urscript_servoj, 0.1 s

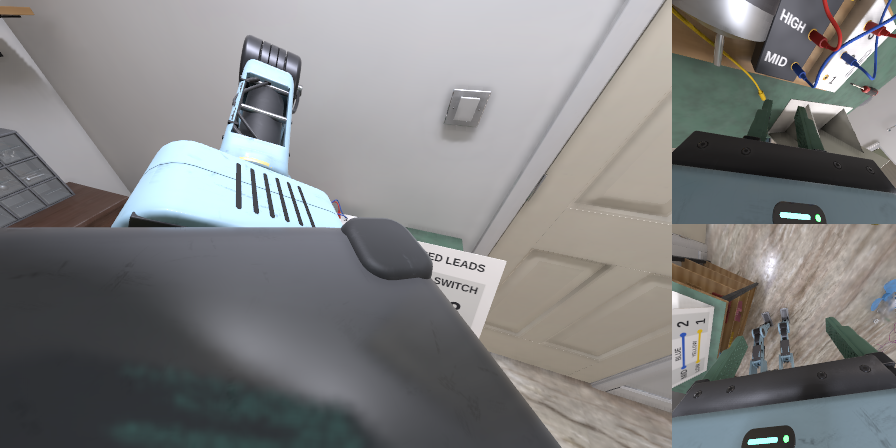R joints -16 147 45 116 -49 69 -124, 389 -187 361, 0 0 -100, 0 -100 0, 110. L joints -18 121 -76 84 -138 -69 -50, 118 667 135, 28 -43 -86, 84 -32 43, 32. Torso joints 482. Base. Head 72 42. Camera 85 79 610, 23 71 -67, 95 -31 0
servoj([-0.2750, 2.5623, 0.7852, 2.0256, -0.8492, 1.2115, -2.1717]) # right
rq_move(0) # right
servoj([-0.3083, 2.1035, -1.3200, 1.4623, -2.4158, -1.2054, -0.8644]) # left
rq_move(180) # left
set_torso([0.482])
set_base([0.000, 0.000, 0.0000])
set_head([1.2559, 0.7313])

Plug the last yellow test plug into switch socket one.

servoj([-0.3847, 2.0828, -1.2768, 1.4993, -2.4110, -1.2107, -0.6720]) # left
set_base([0.000, 0.000, 0.0001])
